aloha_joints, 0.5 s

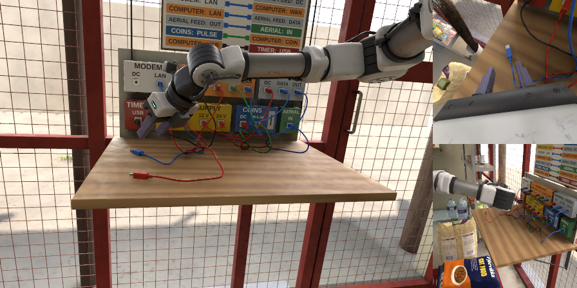R joints 64 78 -103 119 -146 60 64, 804 -5 78, 70 7 -71, 9 -100 -1, 44. Torso joints 683. Base. Camera 254 361 231, 65 -71 -26, -72 -69 7
[1.124, 1.353, -1.789, 2.073, -2.542, 1.045, 1.116, 0.40, 0.683, 0.000, 0.000, 0.000]

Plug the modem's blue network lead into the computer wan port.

[1.118, 1.328, -1.797, 2.035, -2.587, 1.032, 1.127, 0.40, 0.683, 0.000, 0.000, 0.000]
